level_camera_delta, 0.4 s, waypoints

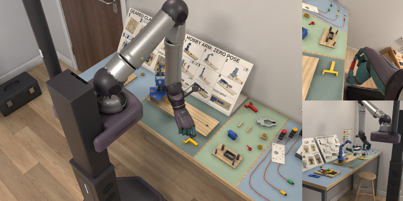R 133 1132 890, 0 100 0, 44 0 -90, 22, tips 17 21 107, 17 73 108, 6 44 67, -10 42 60, -21 40 54. Base. Camera 1248, -2 72 70, 100 3 0

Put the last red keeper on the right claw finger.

R365500514500499500485t500503499i500497499m500500500r499500500l500500500 B500500500
